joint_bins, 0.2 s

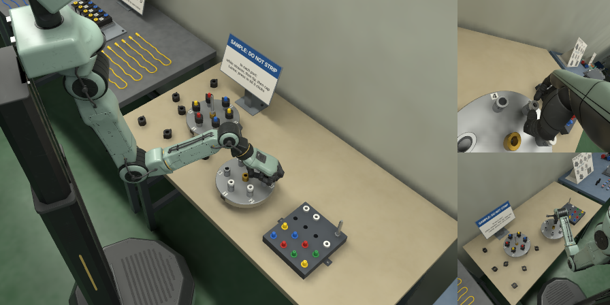R joints 16 4 110 -12 -78 18, 572 -166 958, 2 -1 -100, 81 -58 2, 15, tips 22 32 129, 23 79 130, 8 54 80, -13 50 71. Torso joints 768. Base. Camera 41 -1093 2328, 25 60 -75, 92 -39 0

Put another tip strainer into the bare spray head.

128 130 131 128 123 127 38 128 128 128 128 129 128 128 128 131 128 127 131 128 128 128 128
